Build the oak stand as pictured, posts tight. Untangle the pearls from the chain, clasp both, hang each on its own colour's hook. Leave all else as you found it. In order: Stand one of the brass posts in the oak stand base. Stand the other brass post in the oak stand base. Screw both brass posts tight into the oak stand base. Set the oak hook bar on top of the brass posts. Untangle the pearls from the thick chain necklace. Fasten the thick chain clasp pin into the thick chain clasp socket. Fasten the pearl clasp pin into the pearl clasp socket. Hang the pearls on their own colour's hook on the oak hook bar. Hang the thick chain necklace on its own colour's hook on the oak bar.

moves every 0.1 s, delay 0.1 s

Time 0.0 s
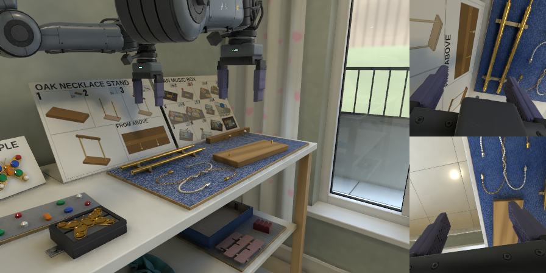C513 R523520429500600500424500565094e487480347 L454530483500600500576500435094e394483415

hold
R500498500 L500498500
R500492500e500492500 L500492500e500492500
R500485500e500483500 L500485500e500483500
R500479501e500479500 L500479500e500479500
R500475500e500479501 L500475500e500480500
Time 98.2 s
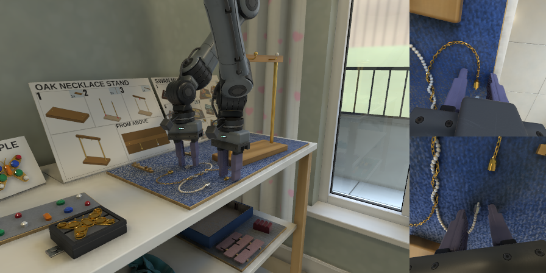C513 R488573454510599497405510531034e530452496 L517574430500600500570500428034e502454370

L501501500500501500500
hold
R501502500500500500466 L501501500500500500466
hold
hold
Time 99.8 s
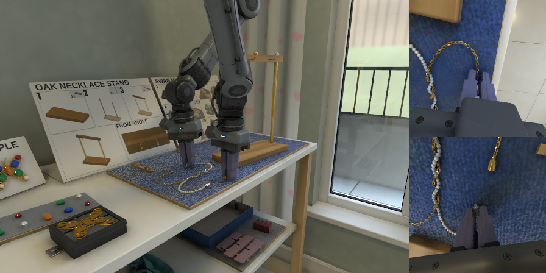C513 R488571454511599496406512531009e531452496 L517572430500600500569500428009e502454368

R497458500497495506500e521486528 L487469485506493497500
R495452500497494509500e520483533 L481467480509491497500
R495449499496493511500e517480536 L477467477511490497500
R494448499495492511500e512479537 L476467476511489496500
R494448499495491512500 L475466476511489496500
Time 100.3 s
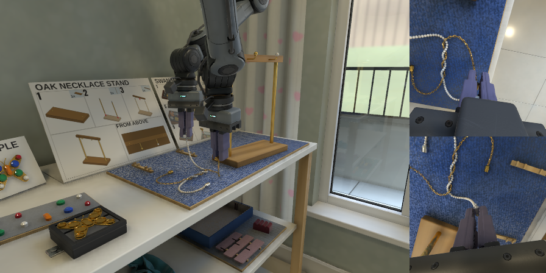C513 R486547454497600491402499522009e541443512 L509555422504599514578505438009e500451339

R495450499496491512500 L474465476512489496500
R496455500496491512500 L475465476512488495500
R495461500496491514500 L475466476512488495500
R496466500497491515500e499481525 L475466476512489496500
R497470500497490515500e499482522 L476465476512489495500
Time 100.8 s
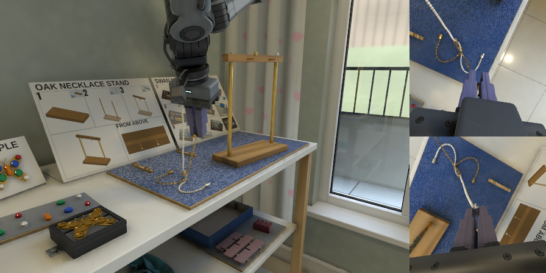C513 R484521454477595481403478506009e544431530 L495536409507593536590509458009e499438312

R497472501497490515500 L478463479511489494500
R498472500497490515500 L481461483511490493500
R498471500497490515500 L485459486512491492500
R497471500497490515500 L487458488512491490500
R498472500497490515500 L488457489512491490500
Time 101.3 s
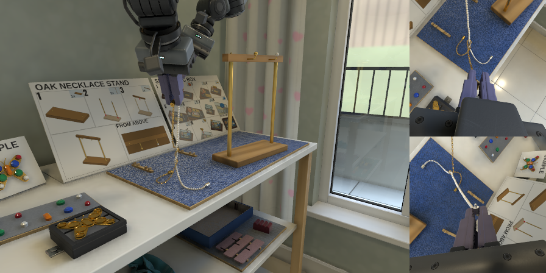C513 R482505454456584469413451490009e545421541 L484515398508582556597505478009e491420293

R498472500497490515500 L489456490512491490500
R499471499496490515500 L489456490512491490500
R498470500496490515500 L488456490512492490500
R498470500497490514500 L487456489512492490500
R499472500497490514500 L487457489512491490500
